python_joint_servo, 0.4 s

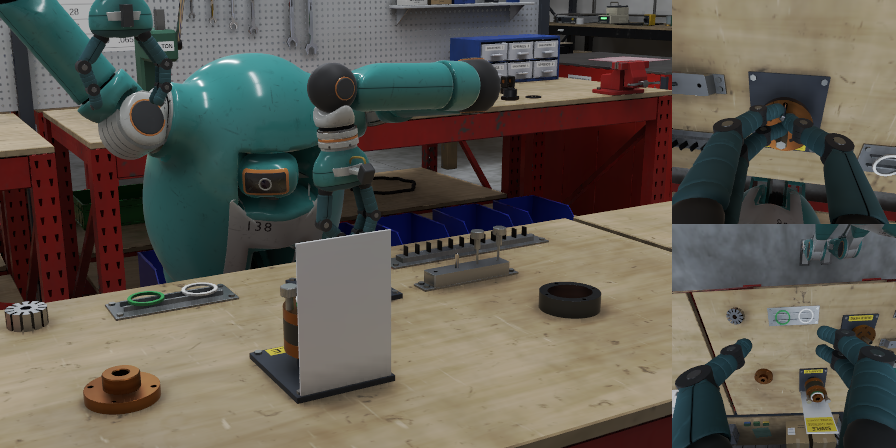R joints 47 145 4 111 -31 96 118, 310 -311 1171, 0 0 -100, 0 100 0, 72, tips 0 -45 146, 12 44 146, -12 44 146. L joints 119 32 -73 89 -85 98 -7, 474 -30 947, 4 9 -100, 0 -100 -9, 0, tips 0 6 144, 12 -8 146, -12 -3 144. Torso joints 405. Base. Camera 1627 -632 1320, -86 43 -26, 45 89 -2
right.servo_j([0.821, 2.532, 0.066, 1.933, -0.542, 1.672, 2.063])
right.gripper.move(0.072)
right.move_thumb(0.000, -0.045, 0.146)
right.move_index(0.012, 0.044, 0.146)
right.move_middle(-0.012, 0.044, 0.146)
left.servo_j([2.080, 0.565, -1.267, 1.555, -1.479, 1.712, -0.126])
left.gripper.move(0.000)
left.move_thumb(0.000, 0.006, 0.144)
left.move_index(0.012, -0.008, 0.146)
left.move_middle(-0.012, -0.003, 0.144)
torso.move(0.405)
base.move(0.000, 0.000, 0.000)

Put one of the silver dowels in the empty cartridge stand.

right.move_index(0.012, 0.044, 0.147)
right.move_middle(-0.012, 0.044, 0.147)
left.servo_j([2.068, 0.564, -1.275, 1.561, -1.490, 1.701, -0.123])
left.move_thumb(0.000, -0.001, 0.141)
left.move_index(0.012, 0.002, 0.142)
left.move_middle(-0.012, -0.001, 0.143)
